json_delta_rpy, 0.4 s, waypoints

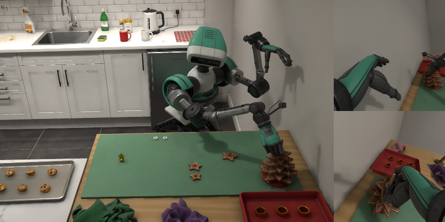R 781 -301 150, 31 30 -90, 70 -71 0, 9, tips 18 31 106, 18 65 109, 6 44 68, -10 42 60, -22 40 54. L 546 4 391, 51 -38 -77, -84 -6 -53, 96, tips 15 12 123, 21 -106 124, 4 -106 125, -12 -107 122, -28 -104 102. Base. Camera 1372 -1542 1093, -63 60 -49, 70 71 -3

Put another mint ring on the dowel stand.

{"right": {"position": {"x": 0.5, "y": -0.2, "z": -0.5}, "rotation": {"roll": 0.0, "pitch": 0.2, "yaw": 0.0}, "grip": 0.13, "thumb": {"thumb_x": -0.1, "thumb_y": -3.1, "thumb_z": 0.5}, "index": {"index_x": -0.1, "index_y": 3.3, "index_z": 0.2}, "middle": {"middle_x": 0.0, "middle_y": 0.0, "middle_z": 0.1}, "little": {"little_x": 0.2, "little_y": 0.0, "little_z": 0.1}}, "left": {"position": {"x": 0.3, "y": -0.3, "z": 0.0}, "thumb": {"thumb_x": -0.1, "thumb_y": 0.0, "thumb_z": 0.0}}}
